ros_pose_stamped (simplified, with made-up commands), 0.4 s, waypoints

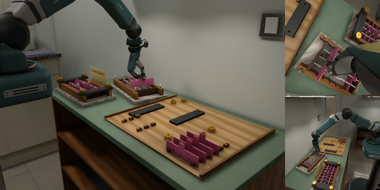R 677 141 923, 63 -18 -75, -70 28 -66, 0, tips 36 58 116, 20 44 119, 5 40 110. Base. Camera -95 -826 1254, 58 74 -33, 78 -62 -1
pose: {position: {x: 0.6772, y: 0.1412, z: 0.9233}, orientation: {x: -0.532, y: 0.770, z: -0.273, w: 0.223}}
gripper: {position: 0.0000}
thumb: {thumb_x: 0.0360, thumb_y: 0.0579, thumb_z: 0.1159}
index: {index_x: 0.0197, index_y: 0.0443, index_z: 0.1185}
middle: {middle_x: 0.0053, middle_y: 0.0400, middle_z: 0.1095}
base: {forward: 0.0000, left: 0.0000, turn_left: 0.000}

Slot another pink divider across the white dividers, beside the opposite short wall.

pose: {position: {x: 0.6765, y: 0.1406, z: 0.9132}, orientation: {x: -0.532, y: 0.770, z: -0.274, w: 0.223}}
thumb: {thumb_x: 0.0302, thumb_y: 0.0598, thumb_z: 0.1158}
index: {index_x: 0.0199, index_y: 0.0420, index_z: 0.1179}
middle: {middle_x: 0.0049, middle_y: 0.0396, middle_z: 0.1099}
